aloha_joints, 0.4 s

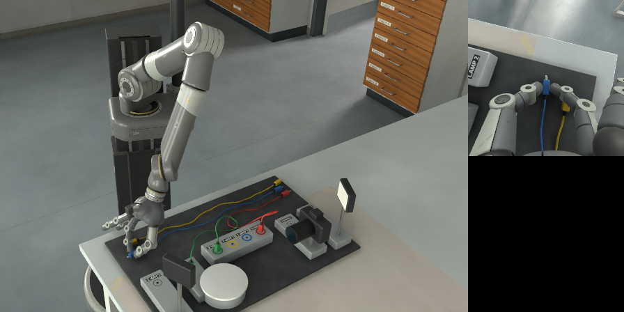R joints -39 47 -37 129 -144 3 -55, 531 -86 34, 29 -41 -86, -84 -54 -3, 12, tips 0 -18 176, 30 125 157, 0 17 179, -30 125 157. Torso joints 889. Base. Camera 1839 -154 1285, -79 23 -57, 25 97 4
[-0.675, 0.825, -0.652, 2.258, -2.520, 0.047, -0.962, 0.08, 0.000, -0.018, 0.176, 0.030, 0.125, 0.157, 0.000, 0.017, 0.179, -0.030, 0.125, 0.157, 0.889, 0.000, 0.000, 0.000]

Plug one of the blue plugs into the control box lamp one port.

[-0.672, 0.820, -0.651, 2.259, -2.521, 0.049, -0.964, 0.00, 0.000, -0.008, 0.172, 0.030, 0.114, 0.165, 0.000, 0.002, 0.172, -0.030, 0.113, 0.166, 0.889, 0.000, 0.000, 0.000]
